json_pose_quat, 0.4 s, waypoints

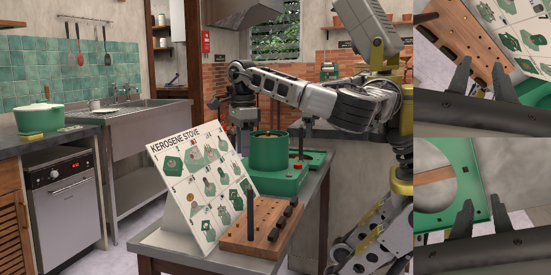R 342 -349 868, 0 0 -100, -1 -100 0, 26. L 367 452 978, 0 0 -100, 60 -80 0, 32. Base. Camera 35 1324 1207, 44 -87 -20, -90 -44 -4
{"right": {"position": [0.342, -0.349, 0.868], "rotation": [0.001, 1.000, -0.003, -0.001], "gripper": 0.026}, "left": {"position": [0.367, 0.452, 0.978], "rotation": [0.002, 0.949, 0.317, 0.000], "gripper": 0.032}, "base": [0.000, 0.000, 0.000]}

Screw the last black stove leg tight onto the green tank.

{"left": {"position": [0.311, 0.561, 0.949], "rotation": [0.001, 0.843, 0.538, 0.000]}}
